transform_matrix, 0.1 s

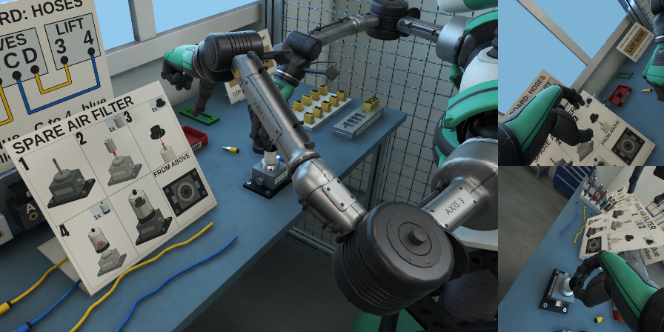R 471 53 116, 1 0 -100, 42 91 0, 16, tips 14 31 124, 24 61 126, 6 62 125, -10 40 61, -21 40 55. L 559 233 291, 41 -13 -90, -70 59 -40, 50, tips 15 -14 125, 23 -79 126, 6 -79 125, -10 -40 66, -21 -39 59. Base. Camera 159 839 627, 35 -75 -56, -91 -42 -1
right matrix: -0.907 0.420 0.008 0.471 0.420 0.907 -0.005 0.053 -0.009 -0.001 -1.000 0.116; gripper: 0.016; thumb: 0.014 0.031 0.124; index: 0.024 0.061 0.126; middle: 0.006 0.062 0.125; ring: -0.010 0.040 0.061; little: -0.021 0.040 0.055
left matrix: -0.590 -0.697 0.407 0.559 -0.793 0.594 -0.133 0.233 -0.149 -0.401 -0.904 0.291; gripper: 0.050; thumb: 0.015 -0.014 0.125; index: 0.023 -0.079 0.126; middle: 0.006 -0.079 0.125; ring: -0.010 -0.040 0.066; little: -0.021 -0.039 0.059
base: 0.000 0.000 0.000

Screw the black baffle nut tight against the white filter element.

right matrix: -0.638 0.770 0.003 0.470 0.770 0.638 0.001 0.054 -0.001 0.003 -1.000 0.117; gripper: 0.001; thumb: 0.017 0.050 0.117; index: 0.022 0.050 0.121; middle: 0.006 0.052 0.121; ring: -0.010 0.040 0.058; little: -0.021 0.040 0.054
left matrix: -0.590 -0.697 0.407 0.559 -0.794 0.594 -0.133 0.233 -0.149 -0.401 -0.904 0.291; ring: -0.010 -0.040 0.065; little: -0.022 -0.040 0.059
